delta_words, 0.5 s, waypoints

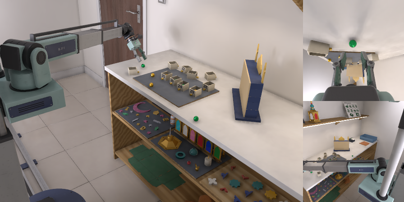R -59 741 1897, 50 75 -44, 66 0 75, 42. Base. Camera 801, 0 49 87, 100 -1 0

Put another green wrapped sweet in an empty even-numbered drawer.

R right 7 up 2 near 6 tipaway 24 ccw 4 tipleft 28 B500500500
